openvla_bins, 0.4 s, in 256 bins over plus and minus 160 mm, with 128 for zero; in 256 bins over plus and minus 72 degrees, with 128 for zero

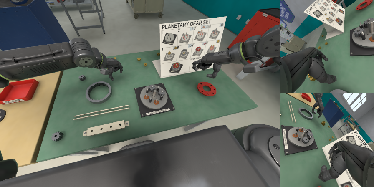R 268 -87 413, 0 54 84, -74 -57 36, 26, tips 14 13 90, 13 66 92, 5 37 62, -8 34 55, -18 33 49. L -125 -99 499, 0 54 84, -59 68 -44, 34, tips 12 -7 104, 12 -71 105, 5 -37 62, -9 -34 56, -18 -33 50. Base. Head -13 57. Camera 480, 0 -54 -84

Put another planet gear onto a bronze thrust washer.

128 128 128 128 128 128 83 128 128 128 128 128 128 128 128 128 128 128 128 128 128 128 55 111 139 128 127 126 110 128 128 128 128 128 128 128 128 128 128 128 128 128 128 128 128 128 128 128 128
